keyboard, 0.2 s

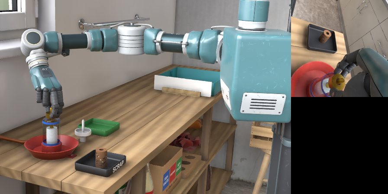R -268 372 1237, -1 100 0, 60 1 -80, 26, tips 15 27 124, 23 68 125, 6 68 125, -10 42 56, -22 42 51. Base. Camera 502, 1 25 97, 100 -4 0

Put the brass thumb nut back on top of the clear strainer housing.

> s1 e10 x15 B 0 0 -0.1
